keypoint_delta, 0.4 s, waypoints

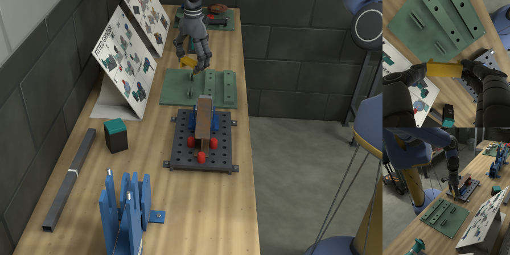R 19 708 1315, 0 100 0, 70 0 -72, 70, tips 0 -50 176, 15 42 178, -15 42 178. Camera 868, 2 61 79, 100 -3 0

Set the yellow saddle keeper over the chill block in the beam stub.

R528498392493501461510500538t500529494i500477495m500477495
